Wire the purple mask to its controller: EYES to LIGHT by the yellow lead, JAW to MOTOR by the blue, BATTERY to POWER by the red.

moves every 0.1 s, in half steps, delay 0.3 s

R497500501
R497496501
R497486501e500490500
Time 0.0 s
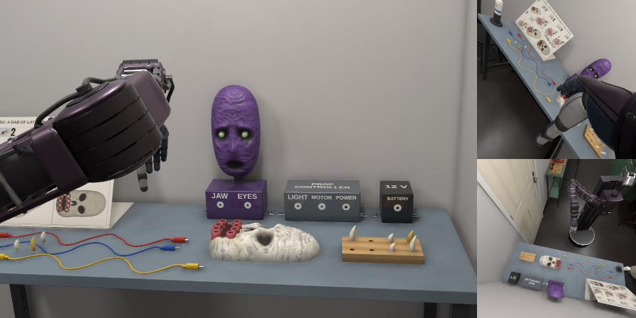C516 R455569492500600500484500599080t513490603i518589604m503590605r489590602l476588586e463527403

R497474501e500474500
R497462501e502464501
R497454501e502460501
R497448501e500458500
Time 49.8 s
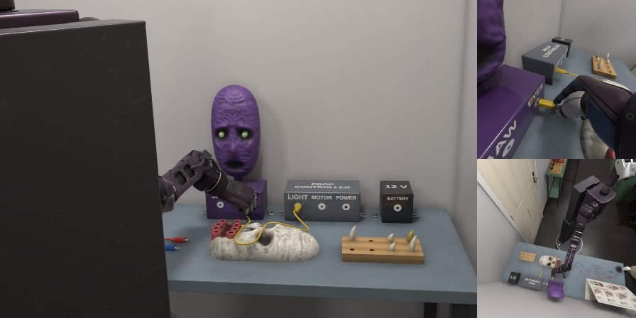C516 R495628602510584553598500482000t509539604i513551607m505537559r492534553l483533548e447588519

Rm500500498r500500498l500500498
Rm500500498r500500498
hold
Rm500500498r500501498l500501499
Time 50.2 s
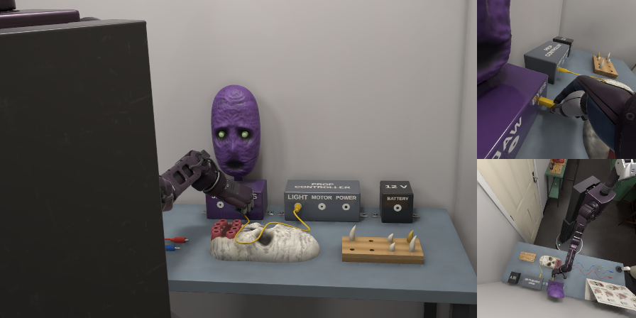C516 R494629603510584553598500482000t511539604i513552607m505537556r492534550l482533545e446588519

R497494512t505522489i506470486m500500499r500501499
R496498503t503507496i503484493m500499502r500500502l500500502
R497496496t502488500i501500498m500500504r500499503l500499503
R495490491t501482500i500507499m500500505r500499506l500499505
R494472488t501481500i500508499m500500503
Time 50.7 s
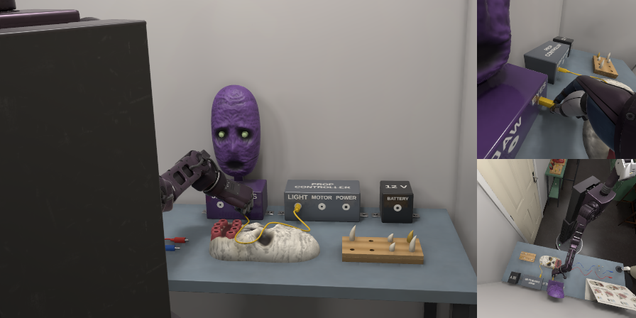C516 R494629603509584553598500483000t511539604i513551607m505538554r492535548l482534544e446588519

R494448484t500489500i500507499m500500502l500500503
R498430471500510500500t500496500i500503500m500500502e493506488
R500422445500528500500t500501500i499500500r499500501e463504494
R503434424500544500500t500501500e425496504
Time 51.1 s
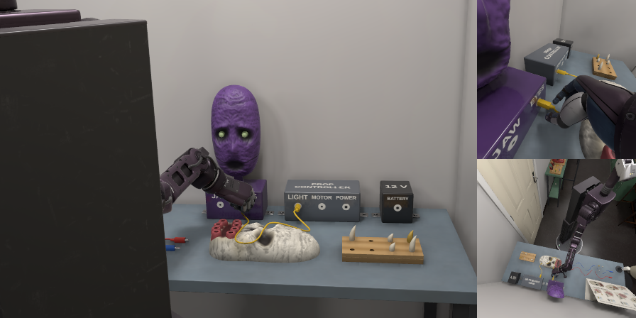C516 R494623601509584554599500484015t513520604i513558605m505537559r492534554l482533549e445589516

R504460411500554500500i500499500m500500501r500500501e403486514
R505482410498558499500i500499500e404478521
R506496412498560499500m500500501e425478522
R508500418498560499500e459484516
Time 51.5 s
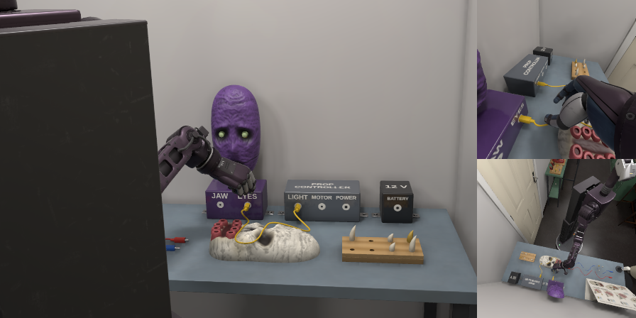C516 R495610587523583550591501458015t513520604i512559605m505537561r491533555l482533550e432589515

R509500420498560499500e471484519
R508502422498558499500e465476532
R507504424498558499500e462468542
R506504421498560499500e471464548
